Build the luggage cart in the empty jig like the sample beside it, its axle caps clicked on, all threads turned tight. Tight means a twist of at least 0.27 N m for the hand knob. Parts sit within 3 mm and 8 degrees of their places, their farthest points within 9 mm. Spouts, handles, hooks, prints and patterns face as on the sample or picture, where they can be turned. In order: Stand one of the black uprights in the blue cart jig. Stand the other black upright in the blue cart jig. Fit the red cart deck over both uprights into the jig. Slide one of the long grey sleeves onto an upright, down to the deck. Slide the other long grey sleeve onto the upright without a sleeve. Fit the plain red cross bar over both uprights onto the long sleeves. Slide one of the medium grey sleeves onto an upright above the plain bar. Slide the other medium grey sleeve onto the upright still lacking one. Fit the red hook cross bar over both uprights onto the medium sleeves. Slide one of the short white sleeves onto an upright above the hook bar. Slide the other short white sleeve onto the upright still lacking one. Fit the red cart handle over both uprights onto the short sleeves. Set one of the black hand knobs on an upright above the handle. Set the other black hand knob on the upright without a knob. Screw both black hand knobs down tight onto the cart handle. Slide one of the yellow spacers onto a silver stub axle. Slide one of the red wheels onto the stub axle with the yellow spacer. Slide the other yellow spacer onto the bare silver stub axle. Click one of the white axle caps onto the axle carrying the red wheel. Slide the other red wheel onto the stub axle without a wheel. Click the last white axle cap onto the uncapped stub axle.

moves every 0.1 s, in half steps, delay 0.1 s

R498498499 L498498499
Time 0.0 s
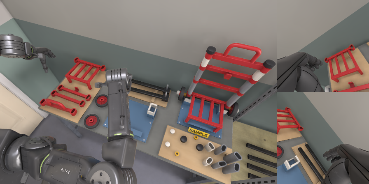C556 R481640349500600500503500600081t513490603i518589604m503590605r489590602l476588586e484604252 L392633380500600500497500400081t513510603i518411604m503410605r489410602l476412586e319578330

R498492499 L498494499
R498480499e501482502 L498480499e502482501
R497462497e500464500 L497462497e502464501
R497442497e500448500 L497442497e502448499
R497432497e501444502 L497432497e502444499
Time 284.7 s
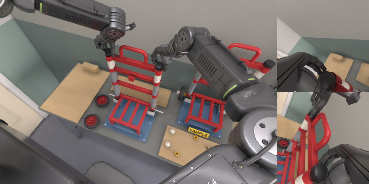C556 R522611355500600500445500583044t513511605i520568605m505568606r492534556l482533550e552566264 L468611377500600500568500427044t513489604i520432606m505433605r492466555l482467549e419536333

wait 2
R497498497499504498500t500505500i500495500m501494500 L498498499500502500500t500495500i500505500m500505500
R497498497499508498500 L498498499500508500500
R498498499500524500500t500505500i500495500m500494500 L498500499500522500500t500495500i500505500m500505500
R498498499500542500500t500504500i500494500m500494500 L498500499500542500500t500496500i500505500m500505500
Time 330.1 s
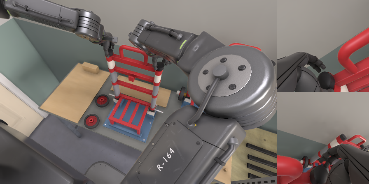C556 R523612357500600500584500555053t511507604i521573606m504571605r492534551l482534546e532545276 L468612377500600500485500401051t513489604i520426606m505424605r491465550l482466546e392544344

Rt503496500i499501500m501502500r500500502l501499503 Lm500504500
Rt499503501r500500502l500499503 Lt500502500m500504500r500500504l501501503
Rl500500502 Lr500500502l501500501
Rt498504500r500500502 Ll501500501
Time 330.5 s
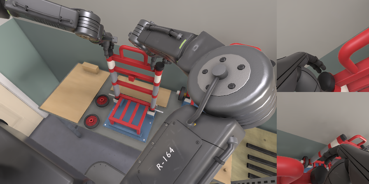C556 R523612357500600500584500555058t514503605i520574606m505574605r492534554l482532549e532545276 L468612377500600500485500401051t513492604i520429606m505428605r491466554l482467549e392544344

Rt499502500l500500501
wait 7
R499500496
hold
hold
hold
L499486498501500498500
L499474498
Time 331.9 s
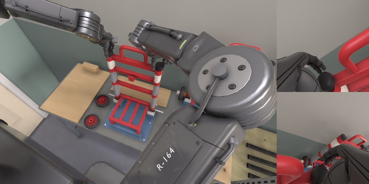C556 R523612357500600500584500555056t513505605i520574606m505573605r492534555l482532550e532545276 L468612377500600500485500401051t513493604i520429606m505428605r491466555l482467550e392544344

L498454499501502498500
R499496498 L498440499501502498500
R499488496500498500500e494492500 L495430503499504498500
R498476494499496498500 L492430510499506498500
